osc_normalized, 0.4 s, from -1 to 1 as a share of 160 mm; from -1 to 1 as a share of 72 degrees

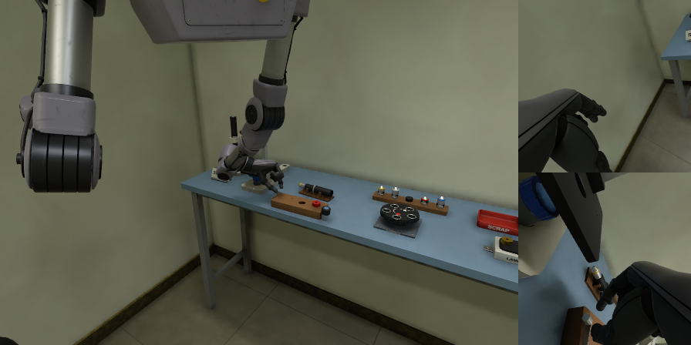R 248 -338 59, -60 -22 -77, 6 -97 23, 8, tips 15 30 124, 22 62 125, 5 44 74, -11 40 66, -27 38 59. L 331 301 256, 1 -1 -100, -99 14 -1, 96, tips 15 12 123, 26 -105 124, 5 -106 125, -16 -106 122, -40 -102 103. Base. Camera -614 328 561, 77 -52 -37, -57 -82 -4

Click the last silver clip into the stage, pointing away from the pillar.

[-0.002, 0.000, -0.079, 0.000, 0.000, 0.000, 0.91, 0.000, 0.023, -0.004, -0.001, -0.017, -0.005, 0.000, -0.008, -0.002, 0.000, 0.000, -0.010, 0.001, 0.006, 0.000, 0.000, 0.000, 0.000, 0.000, 0.000, 0.000, -1.00, 0.000, 0.000, 0.000, 0.000, 0.000, 0.000, 0.000, 0.000, 0.000, 0.000, 0.000, 0.000, 0.000, 0.000, 0.000, 0.000, 0.000, 0.000]
